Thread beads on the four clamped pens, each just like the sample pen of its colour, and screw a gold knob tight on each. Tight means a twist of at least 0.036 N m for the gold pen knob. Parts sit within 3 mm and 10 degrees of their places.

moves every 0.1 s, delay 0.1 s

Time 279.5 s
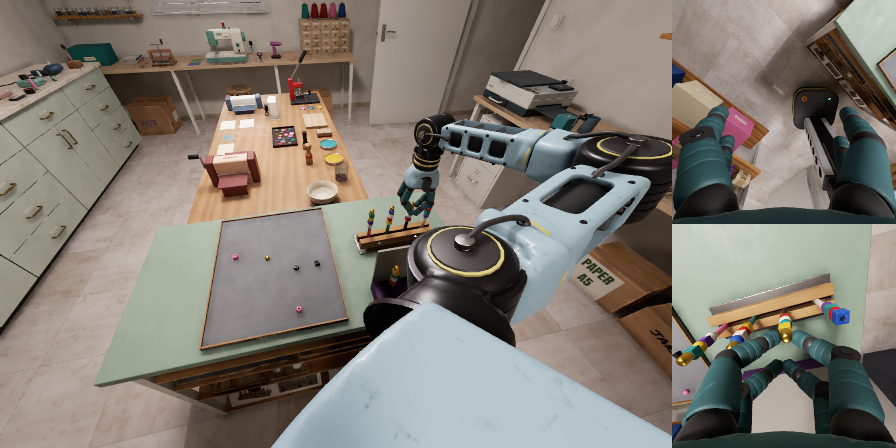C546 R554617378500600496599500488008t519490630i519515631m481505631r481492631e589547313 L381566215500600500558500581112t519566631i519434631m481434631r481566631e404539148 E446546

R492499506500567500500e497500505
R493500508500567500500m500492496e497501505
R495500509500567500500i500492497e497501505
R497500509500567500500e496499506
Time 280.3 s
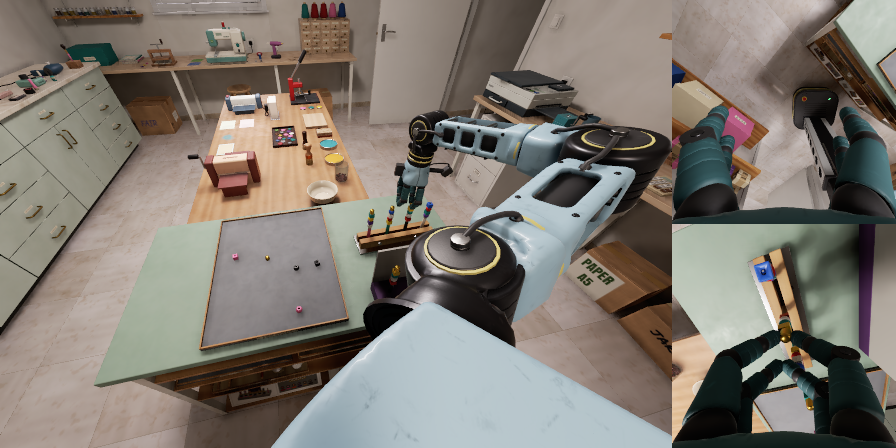C546 R551617384497600500483500402008t519490631i519514631m481504631r481492631e587546317 L381566215500600500558500581112t519566631i519434631m481434631r481566631e404539148 E446546

R508500507500567500500e499499501
R509500505500567500500e499498501
R510500503500567500500e500497499
R511499501500567500500e500496499
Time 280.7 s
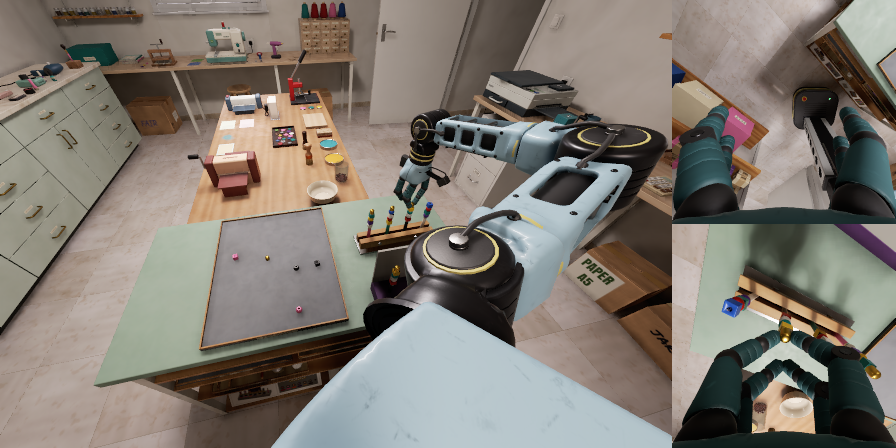C546 R553617387498600502416500445008t519490631i519514631m481504631r481492631e586546318 L381566215500600500558500581112t519566631i519434631m481434631r481566631e404539148 E446546

R511499499500566499500e501496497
R510499497500562499500e501496497
R509499495501556500500e502496496
R507499495501545500500
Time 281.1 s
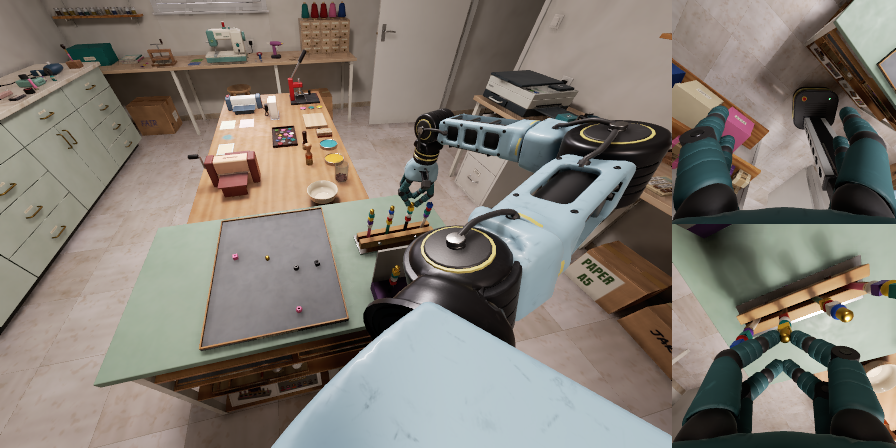C546 R557617387501600503402500521008t519490631i519513631m481504631r481492631e586544317 L381566215500600500558500581112t519566631i519434631m481434631r481566631e404539148 E446546

R505499495500533500500
R503499497500520500500
hold
Ri500494498m500494497r500506497
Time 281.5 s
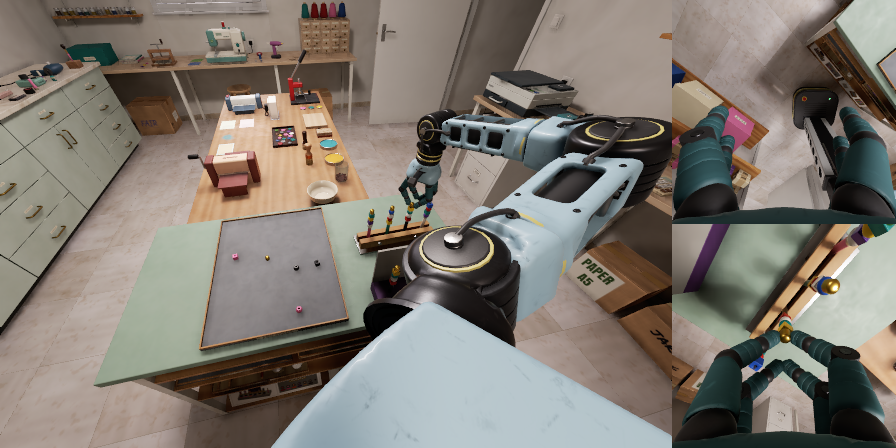C546 R559617386502600502421500562008t519490631i519513631m481504631r481492631e587543316 L381566215500600500558500581112t519566631i519434631m481434631r481566631e404539148 E446546

Rt500503499i500497499m500496498r500504498
hold
Rt500502499i500497499m500497499r500503499
R500500499500498500500t500501500i500499500m500499500r500501500
R500500499500495500500t500499500i500501500m500501500r500499500
R499500500500488500500t500497500i500503500m500503500r500497500
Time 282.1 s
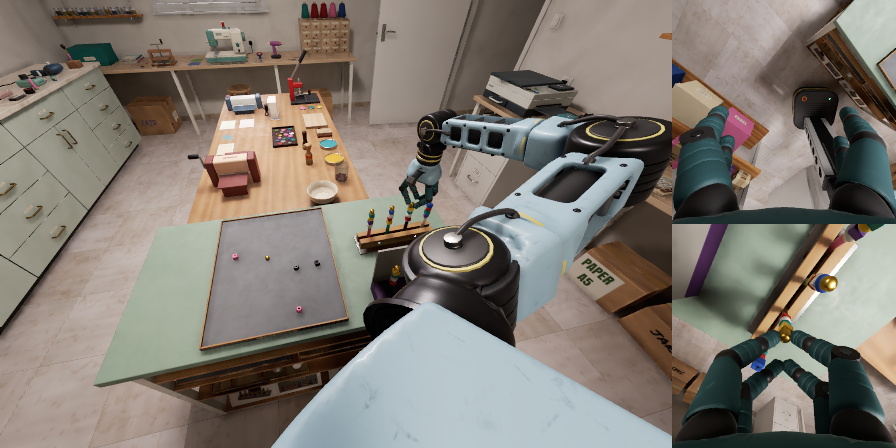C546 R559617386502600502423500563009t519489631i519514631m481505631r481492631e587543316 L381566215500600500558500581112t519566631i519434631m481434631r481566631e404539148 E446546

R497499500500480500500t500495500i500505500m500505500r500495500
R495499501500467500500t500494500i500506500m500510500r500493500
R493499501500456500500t500497500i500502500m500509500r500494500e500504501
R492499501500445500500i500498500e500507502
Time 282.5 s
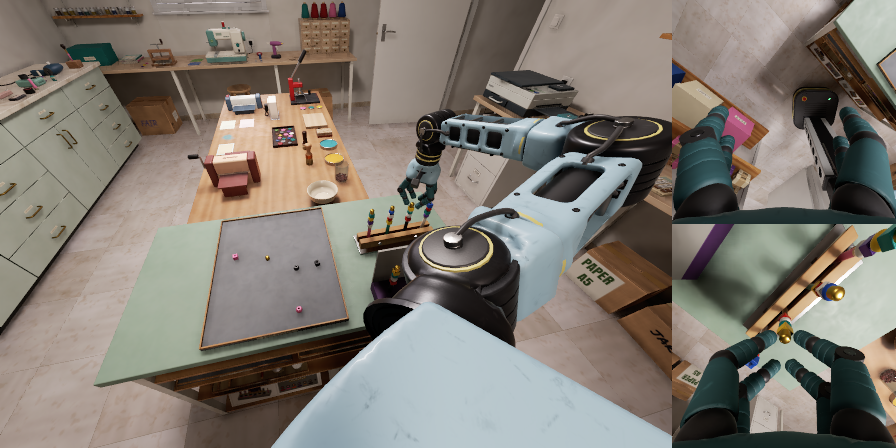C546 R558617386502600503411500545019t519484631i519519631m481510631r481487631e586543317 L381566215500600500558500581112t519566631i519434631m481434631r481566631e404539148 E446546

R491499499500437500500e501506500
R490499497500433500500e500504501
R490499495500431500500e500503501
R491499494500431501500e500503501
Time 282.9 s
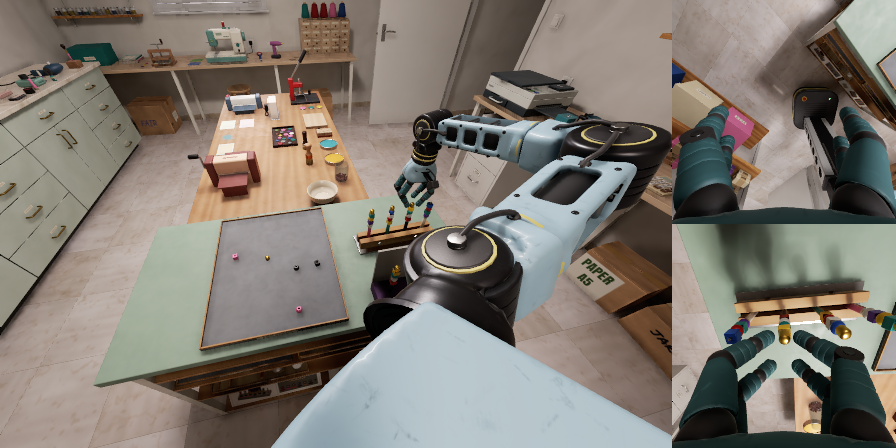C546 R555617387500600503403500475018t519483631i519517631m481517631r481483631e587545317 L382566215500600500558500581112t519566631i519434631m481434631r481566631e404539148 E446546

R493499492500431501500e501502499
R495499490500431500500e502501497
R496499489500431500500e503503496
R498499488500431500500e503503496
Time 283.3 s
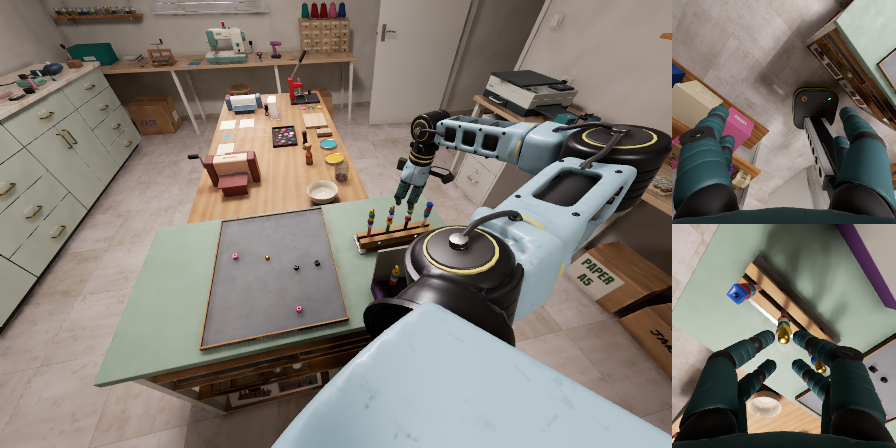C546 R552617384497600501454500411018t519483631i519517631m481517631r481483631e587546317 L382566215500600500558500581112t519566631i519434631m481434631r481566631e404539148 E446546

R500499488500431500500e503502496
R503499489500431500500e503500495
R505499490500431500500e503500495
R507499491500431500500e503501495
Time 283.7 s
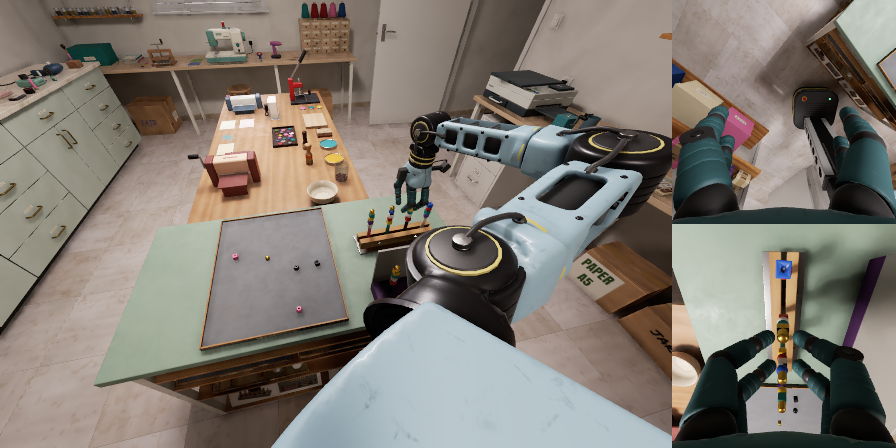C546 R551617381497600499536500407018t519483631i519517631m481517631r481483631e588546315 L382566215500600500558500581112t519566631i519434631m481434631r481566631e404539148 E446546

R508499492500431500500e503501495
R510499494499431500500e503501495
R511499496499431500500e502502497
R511499498499431501500e502502497
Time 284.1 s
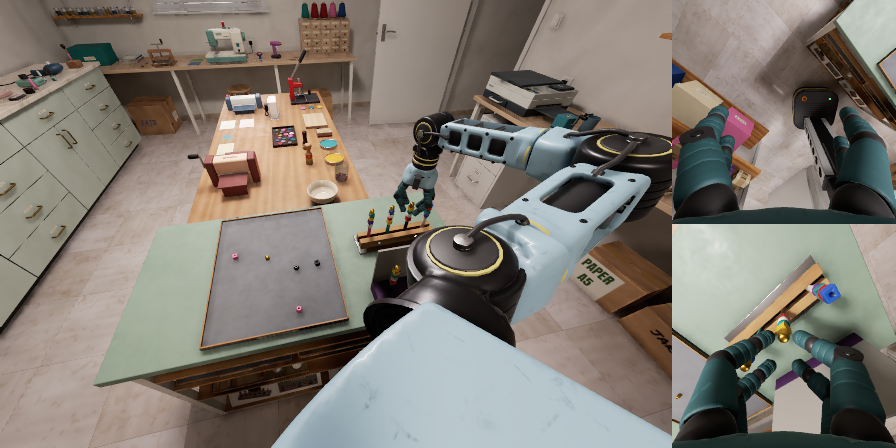C546 R554616378499600497593499464018t519483631i519517631m481517631r481483631e589546313 L382566215500600500558500581112t519566631i519434631m481434631r481566631e404539148 E446546

R511499500500431501500e502502497
R510499503500431500500e501500498
R510499505500431500500e500503501
R508499506500430500500
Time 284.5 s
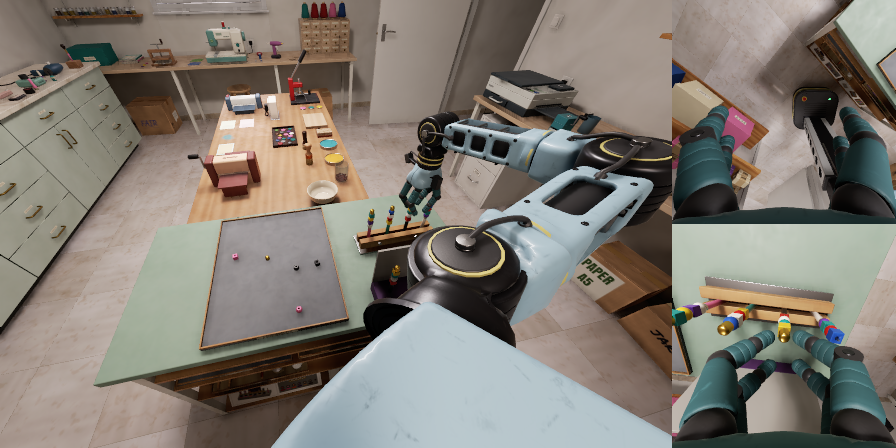C546 R558616378502600497589500545018t519483631i519517631m481517631r481483631e590547312 L381566215500600500558500581112t519566631i519434631m481434631r481566631e404539148 E446546

R506499507500431500500
R504499508500436500500
R503499508500443500500e498503504
R501499506500454500500
